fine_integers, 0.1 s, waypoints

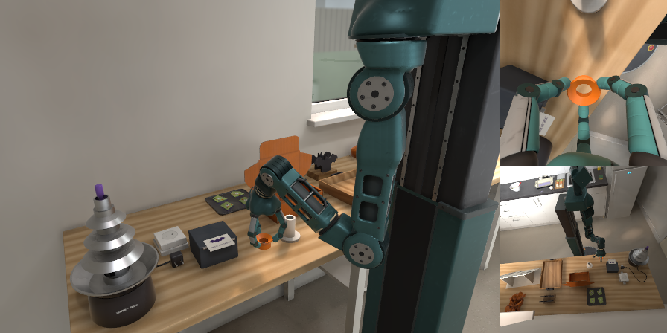R 216 -249 862, 0 -1 -100, -6 100 -1, 48, tips 0 -32 152, 28 16 152, -29 17 152. Base. Camera 548 474 1387, -35 -86 -36, -92 39 -3
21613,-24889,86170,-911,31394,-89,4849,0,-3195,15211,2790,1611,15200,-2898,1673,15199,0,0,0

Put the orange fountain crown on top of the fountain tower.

26341,-28537,92989,-1081,31343,-139,3403,0,-1913,14776,1132,664,14526,-1207,736,14588,-39,0,-7
